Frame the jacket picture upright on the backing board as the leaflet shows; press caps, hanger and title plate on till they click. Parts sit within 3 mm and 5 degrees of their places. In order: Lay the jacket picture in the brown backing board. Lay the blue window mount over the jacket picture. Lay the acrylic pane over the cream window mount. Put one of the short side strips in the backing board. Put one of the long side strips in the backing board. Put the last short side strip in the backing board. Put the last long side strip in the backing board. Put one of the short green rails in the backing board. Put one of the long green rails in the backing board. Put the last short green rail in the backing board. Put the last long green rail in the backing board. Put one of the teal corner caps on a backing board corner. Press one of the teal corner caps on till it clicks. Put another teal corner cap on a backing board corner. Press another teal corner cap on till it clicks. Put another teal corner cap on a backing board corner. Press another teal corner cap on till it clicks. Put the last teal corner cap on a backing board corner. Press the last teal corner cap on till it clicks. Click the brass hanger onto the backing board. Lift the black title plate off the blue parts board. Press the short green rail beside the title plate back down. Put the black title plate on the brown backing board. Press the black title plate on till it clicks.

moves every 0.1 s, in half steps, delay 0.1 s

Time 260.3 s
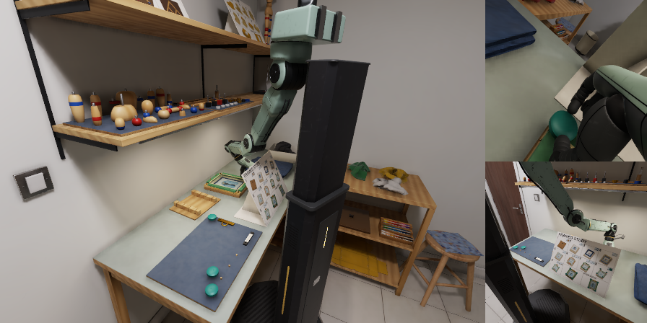C522 R516672597503600503597498475023t522527629i523584631m508554576r487552568e517585525

hold
R500502500t501508498i501493498
R500504500t500501500i500499500
R500500500t500499500i500501500
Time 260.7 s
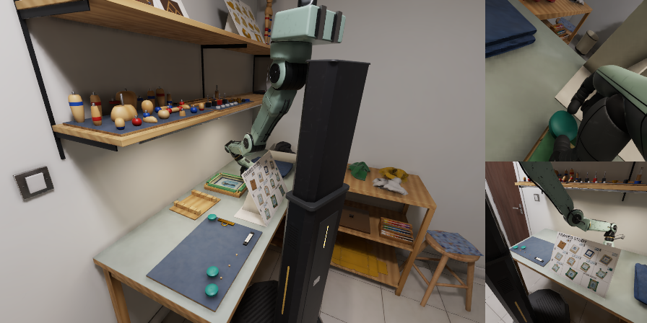C522 R516672597503600503597498475023t522527629i523585631m508554576r487552568e517585525

R500496500
R500490500t500498500i500502500
R500484500t500496500i500504500m500499505r500498504
R499482498t498494505i498507504m500500507r500497507
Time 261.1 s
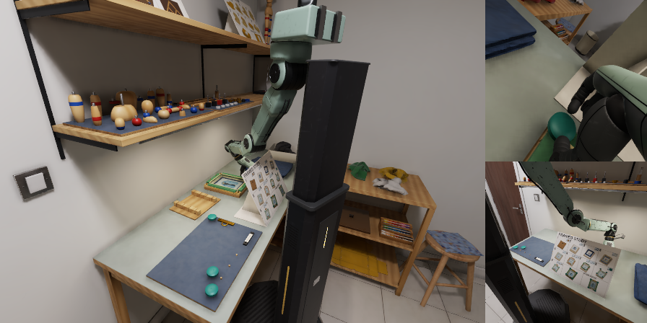C522 R516671597503600503597498475026t522525629i523586631m508554576r487552568e517585525

R503482497498500501500t498494508i498507507m500500507r500497508
R514484498490500502500t497496505i498505506m500500507r500499506
R527486497483500505500t498498503m500499506r500500504
R533492496481500506500r500500503
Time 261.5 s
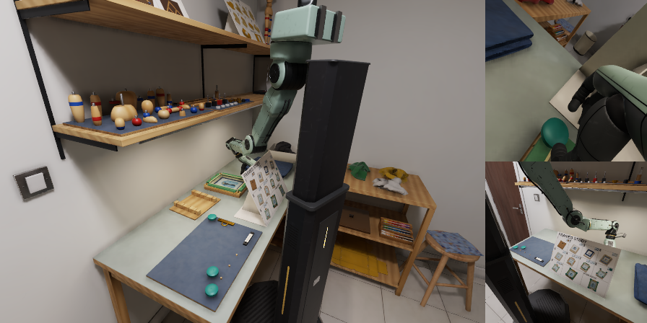C522 R518667596501600499597498475036t519519636i520594638m508553586r487549577e519586524

R535498496480502504500m500499502
R529500496482502504500t502500500m500500501
R518500496488500503500
R509504496
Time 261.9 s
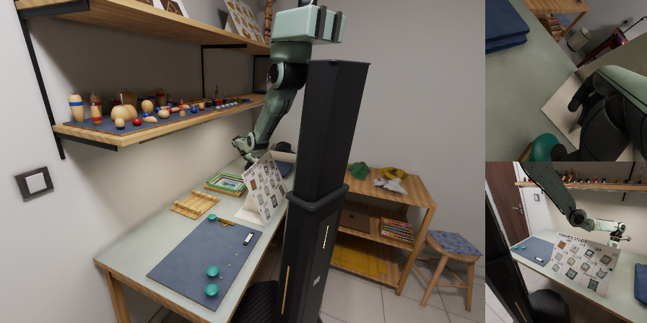C522 R525666595498599485597499475036t520518637i520595638m508552589r487549579e522583529

R502508499
R500512500
R500514500
R501512502
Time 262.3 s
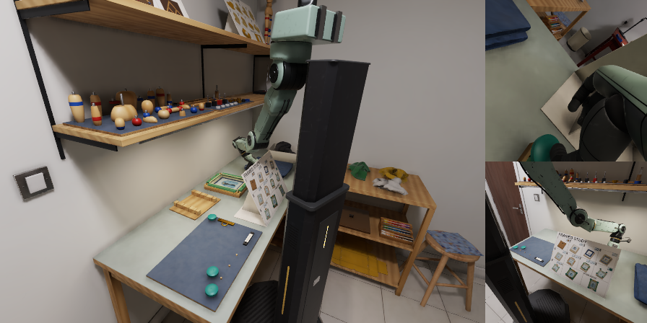C522 R525668594497599484597498475036t520518637i520595638m508553589r487549579e522582531

R500512500
R501516497497500499500t501498501
R501516497
R501516497t502497502
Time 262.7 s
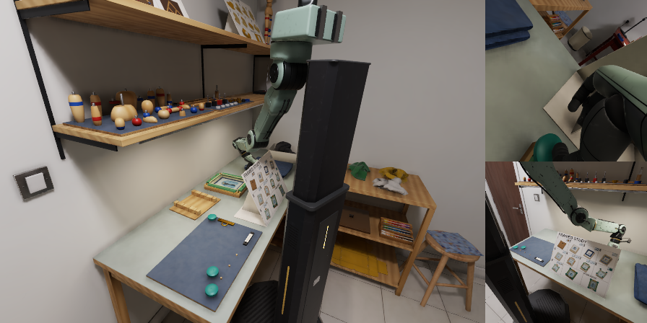C522 R525669595497599484597499475035t518520635i520595638m508553589r487549579e522581532

hold
R502498495t504496503
R502482495t505495503
R499482498t504496502
